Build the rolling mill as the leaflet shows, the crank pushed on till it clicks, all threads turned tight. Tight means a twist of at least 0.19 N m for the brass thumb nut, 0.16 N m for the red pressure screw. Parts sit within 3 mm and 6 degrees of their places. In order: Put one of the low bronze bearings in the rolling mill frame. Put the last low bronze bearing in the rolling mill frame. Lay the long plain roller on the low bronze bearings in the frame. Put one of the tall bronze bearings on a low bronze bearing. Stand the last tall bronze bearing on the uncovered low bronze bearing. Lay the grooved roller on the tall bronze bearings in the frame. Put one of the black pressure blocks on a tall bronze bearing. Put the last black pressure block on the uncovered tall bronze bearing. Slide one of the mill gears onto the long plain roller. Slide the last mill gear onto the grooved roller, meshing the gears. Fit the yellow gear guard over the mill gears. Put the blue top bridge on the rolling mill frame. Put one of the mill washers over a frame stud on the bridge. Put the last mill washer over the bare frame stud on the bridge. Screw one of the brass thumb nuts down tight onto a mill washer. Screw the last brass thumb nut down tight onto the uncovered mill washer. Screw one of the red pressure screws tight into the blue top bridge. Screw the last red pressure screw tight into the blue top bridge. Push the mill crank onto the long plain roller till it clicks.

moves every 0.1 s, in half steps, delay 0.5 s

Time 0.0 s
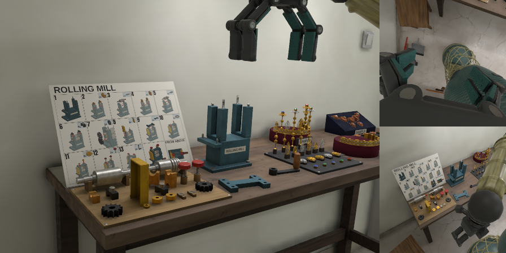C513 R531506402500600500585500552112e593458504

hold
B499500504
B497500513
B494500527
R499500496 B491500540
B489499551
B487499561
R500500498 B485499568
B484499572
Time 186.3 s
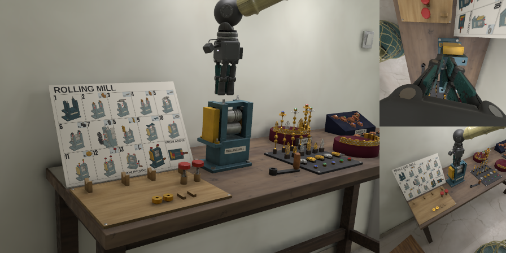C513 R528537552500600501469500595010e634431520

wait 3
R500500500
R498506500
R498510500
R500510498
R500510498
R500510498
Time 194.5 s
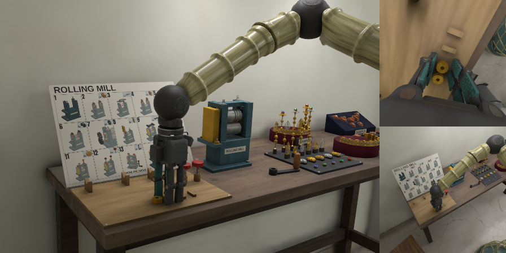C513 R489595479499600500558500419032e583481531

R500468500
R502440498
R502420498
R502402502500498500500
R505398507500494498500
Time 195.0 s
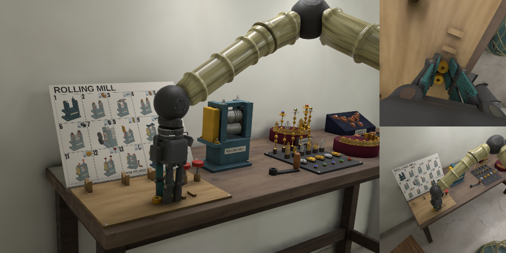C513 R489595480499600500558500419021e583481531

R511404520500486498500
R520416537500476500500
R529432556500464500500
R538444571500454498500
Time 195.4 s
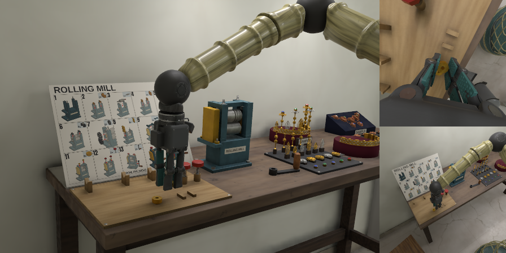C513 R489583479499600500558500419021e587476531

R543458580500446498500
R546462586502442500500
R548466587502440500500
R548466587502440498500
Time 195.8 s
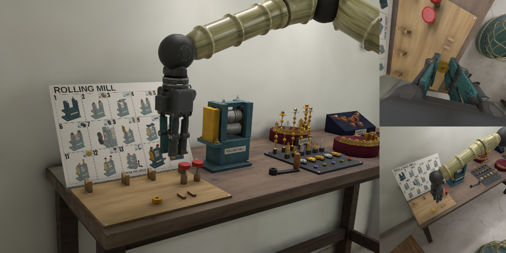C513 R492563484499600500567500425021e596469534

R548468587500440498500
R549466589500440500500
R549466589502440500500
R548466587502440500500
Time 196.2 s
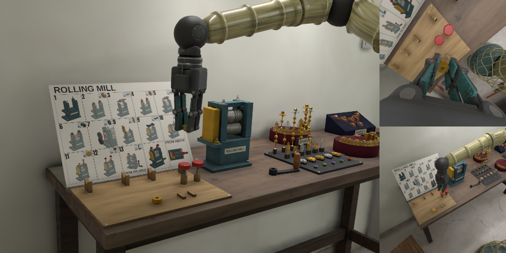C513 R501552501499600500590500456021e612471544

R546466586502438498500
R546464588502438498500
R546466588502440500500
R546466588500440500500
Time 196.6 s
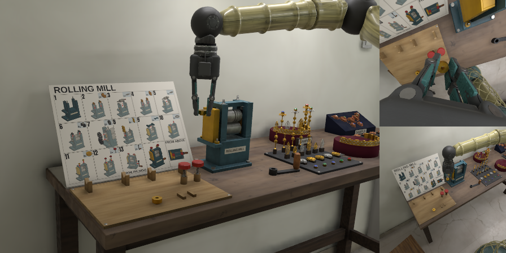C513 R511545520499600499600501500021e628477553

R548464587500440500500
R548464585502440500500
R546468586502442500500
R544472582502444500500
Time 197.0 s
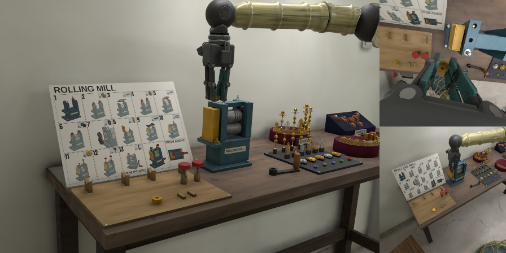C513 R522538540500600500589500545021e641481558

R535488567502452500500
R529506552502462498500
R518526536502474498500
R512538522502482500500
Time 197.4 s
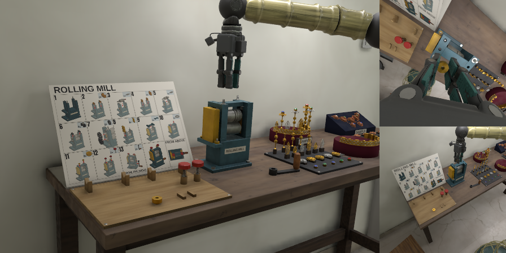C513 R534529561499600499557501582021e655487561

R508536511
R503528504500496500500
R500516498
R500510498
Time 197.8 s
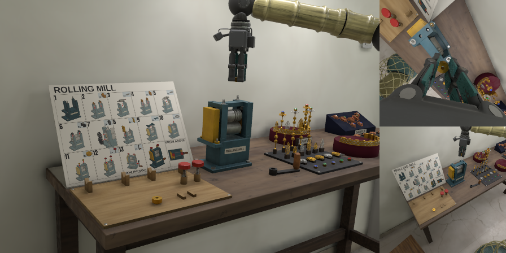C513 R541528574500600499529501596021e659490562

R500502498
hold
hold
hold
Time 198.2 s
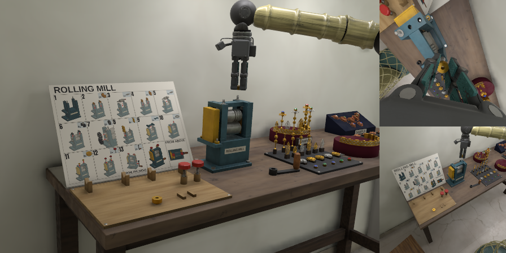C513 R543535578500600500521500598021e661493563

hold
hold
hold
R500500498
R500504498500500502500
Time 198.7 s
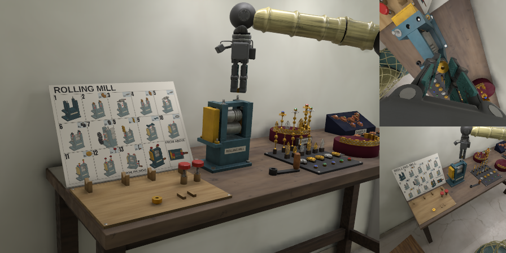C513 R543537578500600500521500598021e661494564

R500508498
R500510498
R499510496
R499510496
R500510498
R500508500
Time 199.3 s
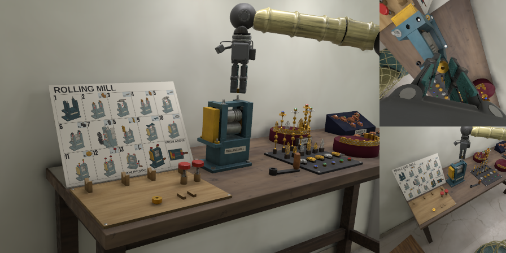C513 R543537578500600500521500598021e662494564

R500506498
R500504498
R500504498
hold
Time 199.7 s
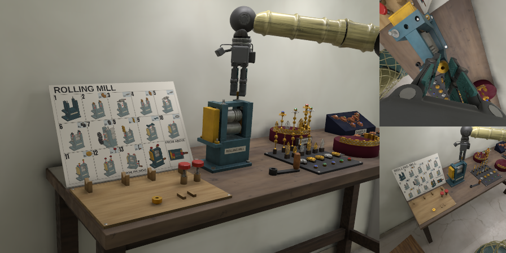C513 R543540578500600500521500598021e662495564

hold
hold
R500500498500528500500
R500500498500560500500
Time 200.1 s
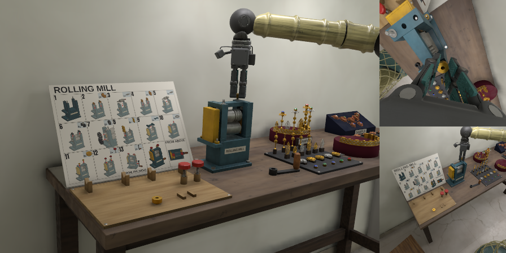C513 R543542578500600500521500598021e662495564

R500500498500582500500
R500500498500594500500e498500500
R500500498500602498500
R500500498500604500500
R500500498500602500500
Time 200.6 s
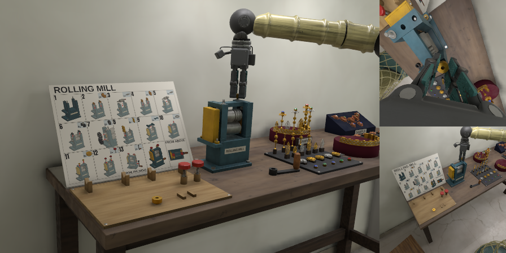C513 R543542578500600500535500594021e662495564

R500500498500602498500
R500500498500604500500
R500500498500604500500
R500500498500602498500
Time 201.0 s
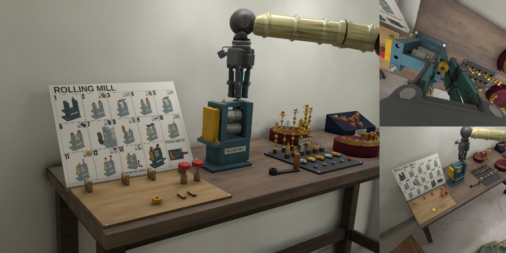C513 R543542578500600500582500557021e662495564

R500500498500602500500
R500500498500604500500
R500500498500604500500e498496498
R500500498500602500500
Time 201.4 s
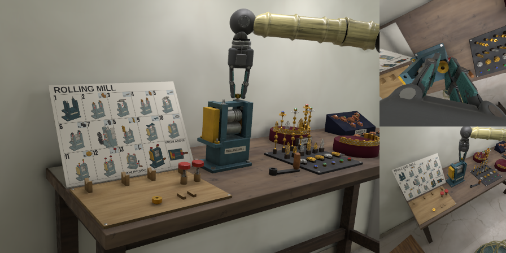C513 R543542578499600500599501483021e662492563

R500500498498602500500
R500500498500604500500
R500500498500602500500
R500500498498602500500
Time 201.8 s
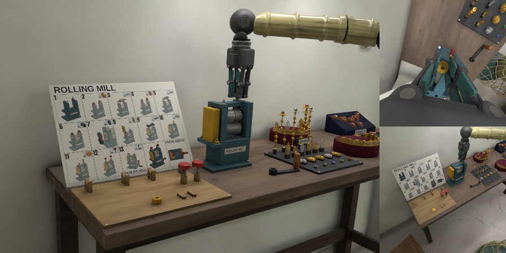C513 R543542578500600500559501419021e662490562

R500500498500604500500
R500500498500604500500
R500500498500598500500e500494498
R500500498500584500500
